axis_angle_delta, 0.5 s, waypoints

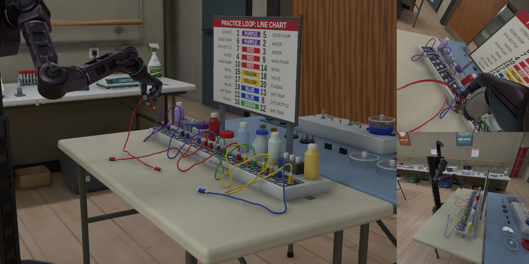R 199 -529 205, 2 -8 -100, 87 -49 6, 2, tips 13 28 104, 13 48 105, 5 38 53, -9 36 47, -18 35 43. Base. Camera -1534 -1195 526, 94 27 -22, 28 -96 0

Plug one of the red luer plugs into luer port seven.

position: 1.4 -3.8 -0.7; rotation: 0.31 -0.28 -0.91 35.0; gripper: 0.0; thumb: 0.1 0.8 -0.2; index: 0.1 -0.8 -0.2; middle: 0.0 0.0 0.1; ring: 0.0 -0.1 -0.1; little: 0.0 0.0 0.0
base: 0.0 0.0 0.0
